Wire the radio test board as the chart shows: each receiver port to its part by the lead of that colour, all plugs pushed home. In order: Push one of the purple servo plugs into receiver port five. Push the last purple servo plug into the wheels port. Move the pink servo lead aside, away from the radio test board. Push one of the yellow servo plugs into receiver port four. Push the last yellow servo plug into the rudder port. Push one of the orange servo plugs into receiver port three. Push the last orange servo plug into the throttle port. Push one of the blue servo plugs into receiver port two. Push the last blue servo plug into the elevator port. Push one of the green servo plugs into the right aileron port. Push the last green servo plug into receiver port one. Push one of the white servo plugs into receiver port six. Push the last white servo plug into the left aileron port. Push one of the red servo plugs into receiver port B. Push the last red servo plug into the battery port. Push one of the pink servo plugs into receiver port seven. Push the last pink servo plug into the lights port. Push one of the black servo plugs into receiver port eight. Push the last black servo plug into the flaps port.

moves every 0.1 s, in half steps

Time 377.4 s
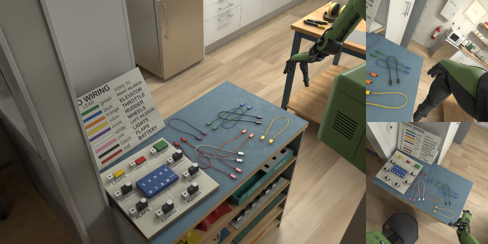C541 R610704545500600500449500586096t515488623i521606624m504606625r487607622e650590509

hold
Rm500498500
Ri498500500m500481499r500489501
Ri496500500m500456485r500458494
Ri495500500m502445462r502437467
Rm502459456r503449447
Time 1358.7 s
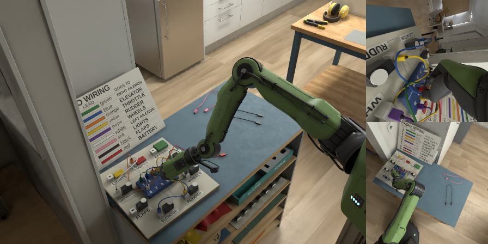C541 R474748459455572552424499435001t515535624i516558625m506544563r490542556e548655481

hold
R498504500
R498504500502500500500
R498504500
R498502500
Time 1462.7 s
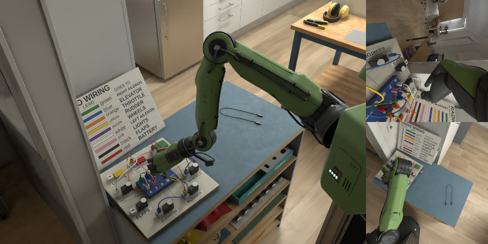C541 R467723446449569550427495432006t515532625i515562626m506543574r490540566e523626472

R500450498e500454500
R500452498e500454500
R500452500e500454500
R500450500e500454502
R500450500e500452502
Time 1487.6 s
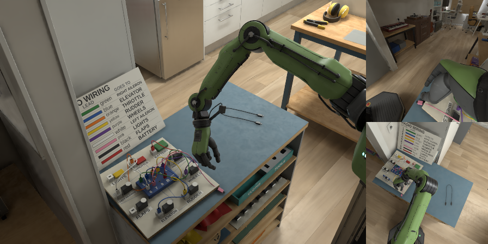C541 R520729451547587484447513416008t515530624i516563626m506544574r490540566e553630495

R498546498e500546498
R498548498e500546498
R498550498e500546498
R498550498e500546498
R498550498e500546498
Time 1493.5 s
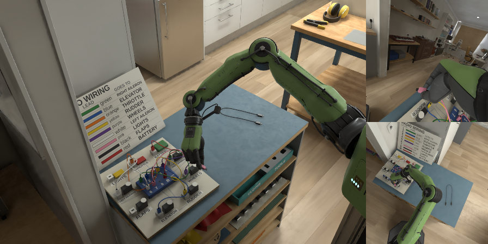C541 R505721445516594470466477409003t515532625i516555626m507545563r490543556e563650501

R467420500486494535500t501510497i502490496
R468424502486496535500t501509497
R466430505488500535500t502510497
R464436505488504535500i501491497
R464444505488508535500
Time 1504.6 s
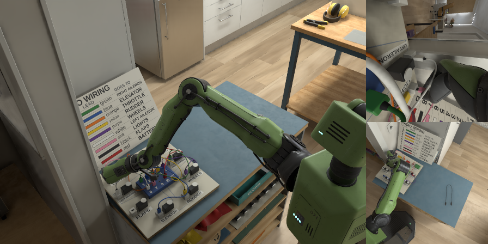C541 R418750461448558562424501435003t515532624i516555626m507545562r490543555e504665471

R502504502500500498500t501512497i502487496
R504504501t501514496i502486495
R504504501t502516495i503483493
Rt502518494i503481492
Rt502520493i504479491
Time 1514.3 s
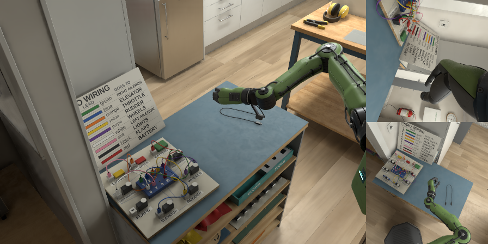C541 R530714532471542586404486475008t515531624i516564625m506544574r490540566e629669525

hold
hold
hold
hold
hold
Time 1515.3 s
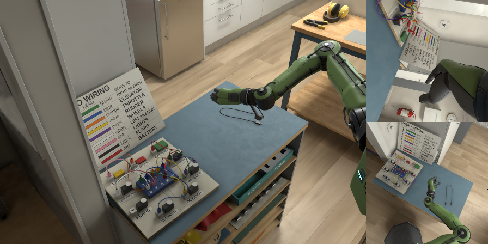C541 R529714532472542586404487475029t515518627i515579628m506544574r490540566e628668525

Rt500470496i500527495
Ri501515496
hold
hold
hold
hold
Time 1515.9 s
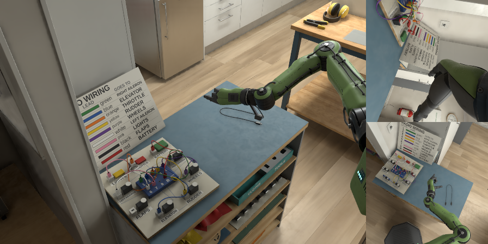C541 R529714532472542586404487475071t515488623i515603625m506544574r490540566e628668525

hold
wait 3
R482516512494490499500t500513502i500491501
R466530523487480496500t501516501i500488501
R461538532485476495500t500514499
R465536531482476493500t500510493
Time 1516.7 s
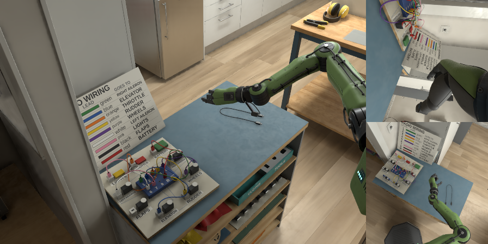C541 R522721536462549578408487464048t515504624i515590626m506544574r490540566e628669525

R473536528480476494500t500511486i500494490
R480530524481474496500t501510484i500491485
R488530521481474496500t501511488i501490483
R494526522480474494500t501512495i501491490
R502522520480474494500t501510498i501489496
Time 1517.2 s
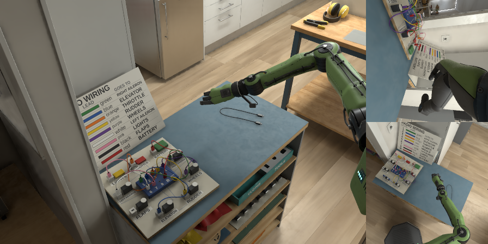C541 R518729542450564559417484447023t517522607i516576608m506544574r490540566e628669525

R507518517480474494500t501511499i501490499
R513516516480474494500t500506500i501489500
R520512517482474491500t500504500i500495500
R525506515482474491500i500498500
R533500514484474489500t500497499i501495498m500500499r500500499
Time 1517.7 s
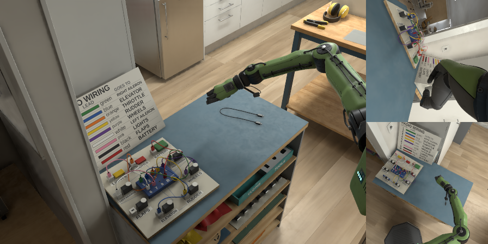C541 R523732545443575535430478432010t517530606i517566608m506544574r490540566e628670525

R541498512484474489500t500497500i500498500m501500500r500501500
R545494514485474487500t500500499i500497499r500500499
R552492514485474485500t501508497i501493497m500500498r500500498
R556488516486474482500t500501500i500499500m500500501r500499500
R562486514488474480500t501505499i501496499m500500499r500500499
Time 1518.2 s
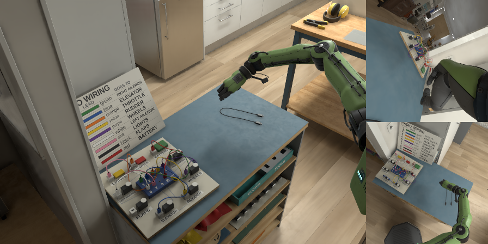C541 R536731548448585512444477420005t517532605i518560606m507543573r490540565e626668525

R568484513489474476500t500498502i499504502m500500502r500500502
R572488515491476473500
R576494514492476469500r500500501
R580508515494480467500
R583520517495484464500i500501500
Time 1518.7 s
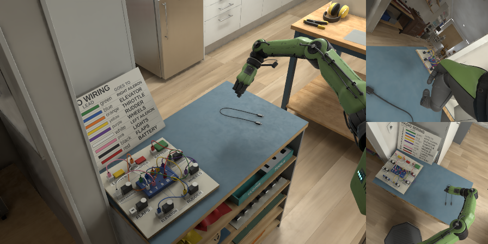C541 R556730552470595497456483412007t518531606i518563608m506543574r490540566e620665524

R585536516497490466500
R580546515498494468500
R570546513499496474500
R555538512500498480500
R532522506
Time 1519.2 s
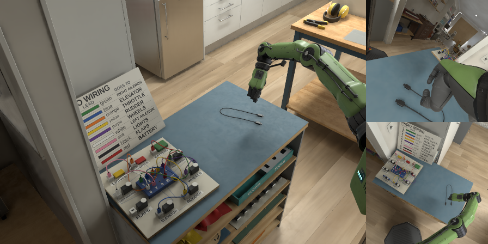C541 R574740555491599494457491410008t518531606i518563608m506543574r490540566e617669523

R511508502501500496500
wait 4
R500500498
hold
hold
hold
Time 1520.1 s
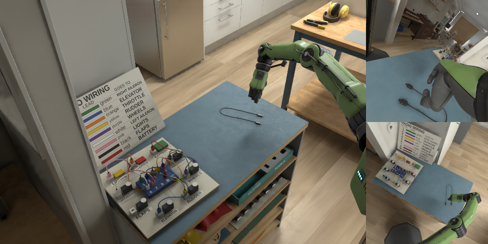C541 R575741555493600494457492410008t518531606i518563608m506543574r490540566e617669523

R500504498
R500516498e498518500
R500534500e498534500
R500548500e500546500
R498554502e500546500
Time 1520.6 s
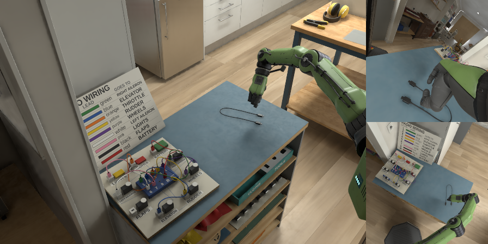C541 R575749555493600495457492410008t518531606i518563608m506543574r490540566e617675523

R500552500e500548500
R500550500e500548500
R500546500e500546500
R500538500e498544500
R498522500e498534498
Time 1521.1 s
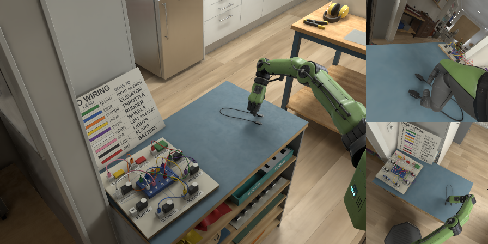C541 R575760555493600495457492410008t518531606i518563608m506543574r490540566e617687523

R498508500
hold
hold
hold
hold
R513504506500498502500
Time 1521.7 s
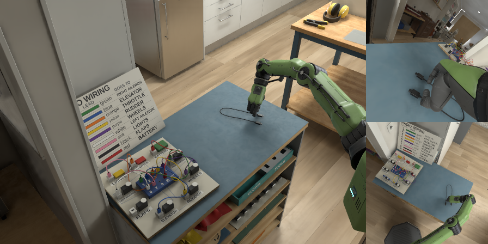C541 R575761555493600495457492410008t518531606i518563608m506543574r490540566e617689523

R525510512501496506500
R525516513503498507500
R518518509503500506500
R509520504505500503500
R502518500
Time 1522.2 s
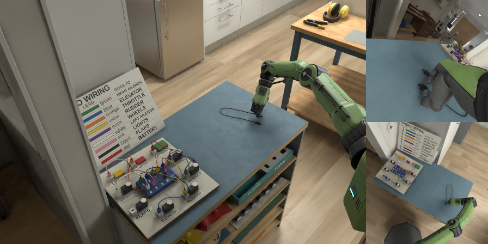C541 R579764558488599496458492410008t518531606i518563608m506543574r490540566e620692524

R500516498
R500512500502502500500
hold
hold
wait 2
Rt500503501i500496500
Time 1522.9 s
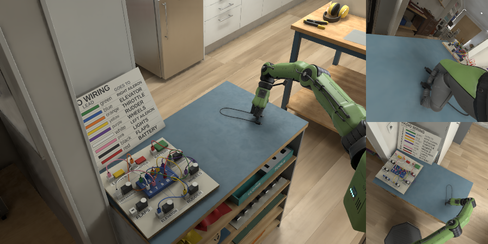C541 R579767558488599499457494410007t518531606i518563608m506543574r490540566e621692524

Rt500504501i500495500
hold
Rt500503500i501495500
Rt500499499i500498499
Rt501501498i501497498m500500497r500500498
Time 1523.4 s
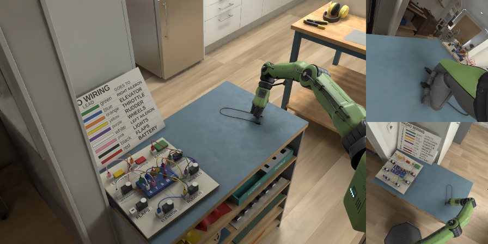C541 R579767558488599499457494410002t517534607i518559608m506543574r490540566e621692524

Rt501502498i501497498r500500497
R500502500t501504499i501496499m500500497r500500497
Ri500496499m500500497r500500497
R500494498m500500497r500500497
R500488500498498500500m500500497r500500497
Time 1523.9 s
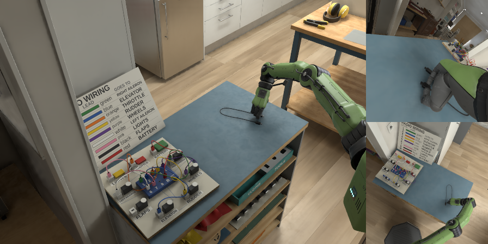C541 R579767558488599498458493410002t518534606i518558608m507543570r490540561e621692524

R500478500496498499500t500505498i501496498m500500497r500500497
R500470500494498499500
R500464498494498499500m500500497r500501498
R500464498494498499500
R500476500
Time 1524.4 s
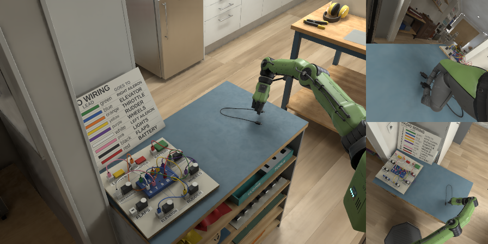C541 R579759557489599494459490409002t518534606i519558608m507543565r490541558e619691524

Rm500501498r500501499
hold
hold
R502496498
R502484498e500484500
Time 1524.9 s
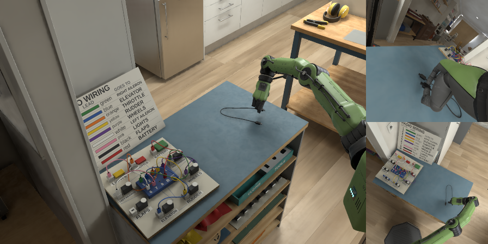C541 R580758557489599493459489409002t518534606i519558608m507544563r490542557e619691524

R500466498e500466500
R500452498e500454500
R502444498e498452500
R500442500e498452500
R500448498e498452500
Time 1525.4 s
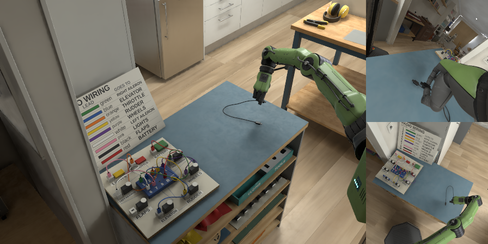C541 R579745558489599493459489409002t518534606i519558608m507544563r490542557e619680524

R500454498e500454500
R502466498e502458500
hold
hold
R500500500
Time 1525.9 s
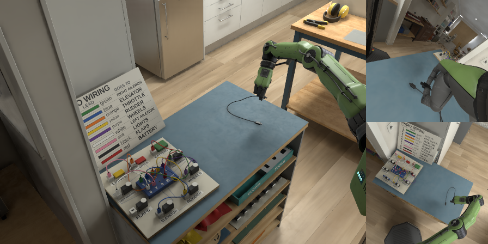C541 R580740557489599493459489409002t518534606i519558608m507544563r490542557e619672524

hold
hold
R473500487501502504500
R444502474499506506500
R421500462500508510500
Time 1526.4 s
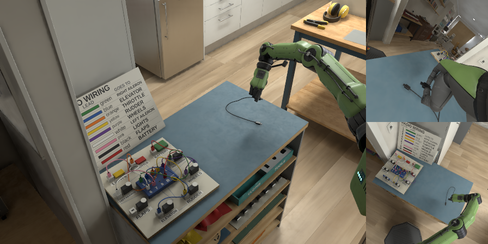C541 R574740555487599493458488410002t518534606i519558608m507544563r490542557e619670524

R412498454500510512500
R407498449501512514500
R408496445501514514500
R410496444501518516500
R412498444501522518500
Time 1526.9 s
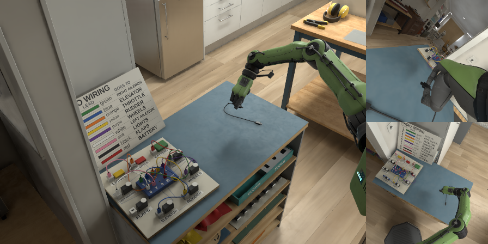C541 R548739541474597496448483416002t518534606i519558608m507544563r490542557e618665523

R418500443503524518500
R424500443503524516500
R431500448505526515500
R439502451505526515500
R448500453507526513500
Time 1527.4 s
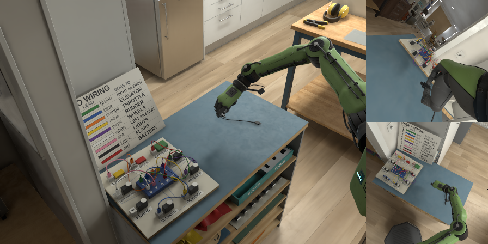C541 R531739529464593506435479427002t518534606i519558608m507544563r490542557e620663523

R456500453507526513500
R465500456508528511500
R473500456510526510500
R479500457510526508500
R488500460510526508500
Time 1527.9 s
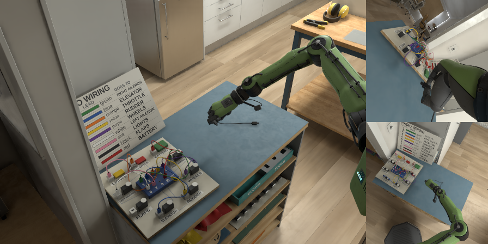C541 R522739518459588524420478444002t518534606i519558608m507544563r490542557e621662523

R496498460509526506500
R505498460511524506500
R515500460511524504500
R521500461511524504500
R528498464511524504500
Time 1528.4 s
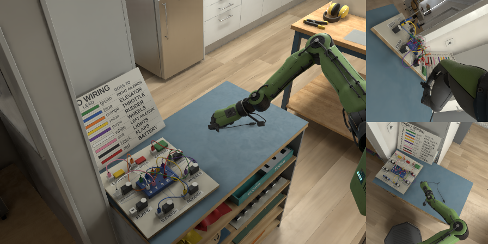C541 R524739509462584539411479459002t518534606i519558608m507544563r490542557e619659522

R536498465511522504500
R544496463511522504500
R550494464509522504500
R557490467509524504500
R555488471509522504500
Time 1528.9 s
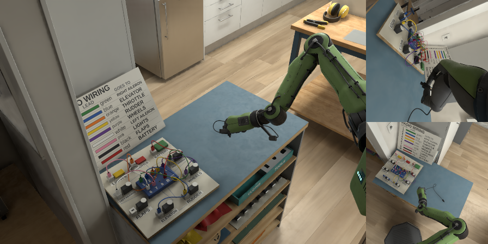C541 R538737500469579554405478478002t518534606i519558608m507544563r490542557e617658522

R537492483506514501500t501504499i500495498r500501499
hold
R502502502502500500500
hold
R500500500
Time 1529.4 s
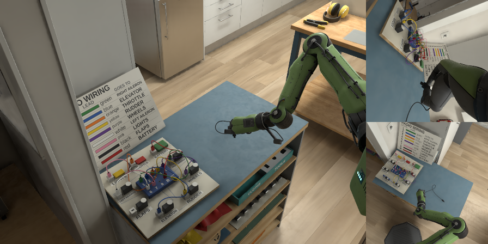C541 R541736499471577557404478481002t518534606i518558608m507544563r490543556e616658522

hold
hold
hold
B500500504
B500500515
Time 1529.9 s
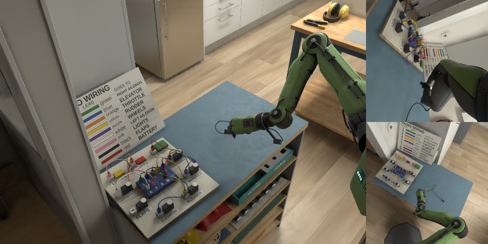C541 R540736498471577556404479480002t518534606i518558608m507544563r490543556e616658521

B500500532
R497500496 B500500548
B500500560
R497500496 B500500569
B500500573
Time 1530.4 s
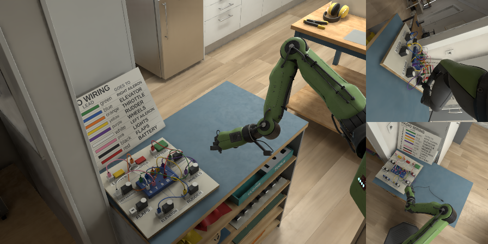C541 R522736474460577550410479462002t518534606i518558608m507544563r490543556e594657513

B499500574
R500500498 B499500569
B499500562
B499500550
R502500502 B499500535
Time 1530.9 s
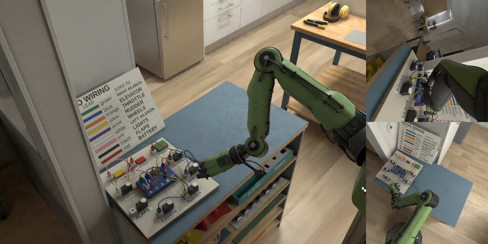C541 R508736444451577540421479443002t518534606i518558608m507544563r490543556e568656496

B499500518
hold
R500500502
hold
R500500500
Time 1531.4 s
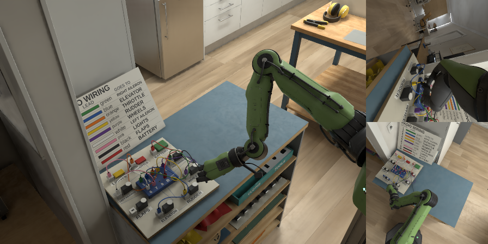C541 R508736442450577539422479442002t518534606i518558608m507544563r490543556e566657494

hold
hold
hold
hold
hold
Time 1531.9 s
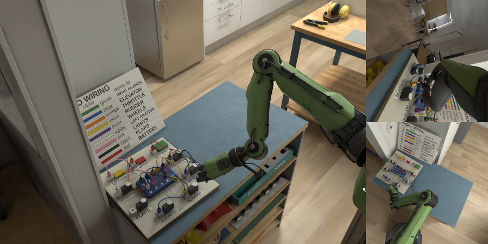C541 R508736442450577539422479442002t518534606i518558608m507544563r490543556e566658495

hold
hold
hold
hold
hold
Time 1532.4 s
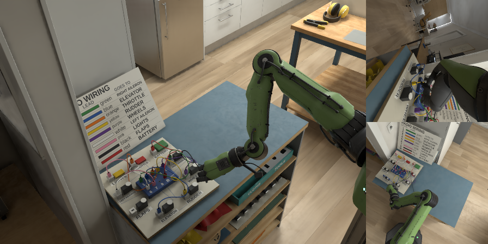C541 R508736442450577539422479442002t518534606i518558608m507544563r490543556e566658495

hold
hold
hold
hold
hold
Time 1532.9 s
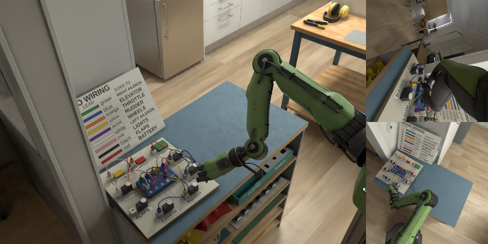C541 R508736442450577539422479442002t518534606i518558608m507544563r490543556e566658495

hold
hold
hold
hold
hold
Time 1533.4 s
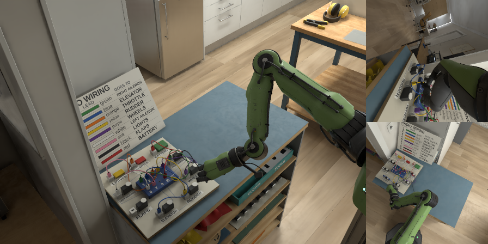C541 R508736442450577539422479442002t518534606i518558608m507544563r490543556e566658495

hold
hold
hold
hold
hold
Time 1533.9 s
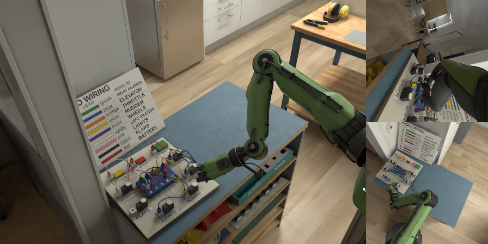C541 R508736442450577539422479442002t518534606i518558608m507544563r490543556e566658495

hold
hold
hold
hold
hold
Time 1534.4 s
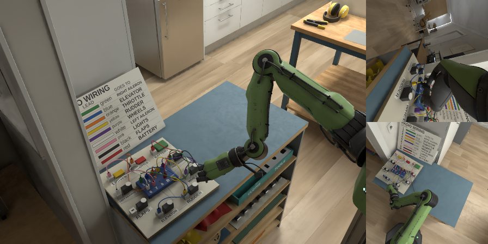C541 R508736442450577539422479442002t518534606i518558608m507544563r490543556e566658495

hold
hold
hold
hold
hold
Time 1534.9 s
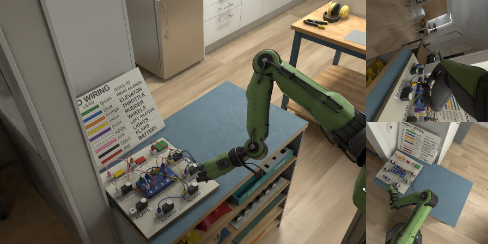C541 R508736442450577539422479442002t518534606i518558608m507544563r490543556e566658495

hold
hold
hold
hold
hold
